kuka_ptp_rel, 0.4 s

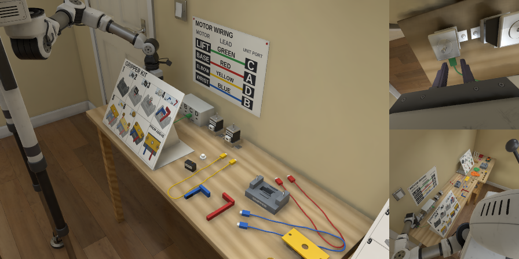R joints -51 96 114 102 89 65 131, 733 34 51, 1 1 -100, -1 -100 -1, 30. Torso joints 680. Base. Camera 6 -1205 766, 52 65 -55, 78 -62 0

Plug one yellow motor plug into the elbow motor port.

PTP_REL {A1 -1.28, A2 2.18, A3 -2.89, A4 4.56, A5 -1.01, A6 2.19, A7 -2.86}
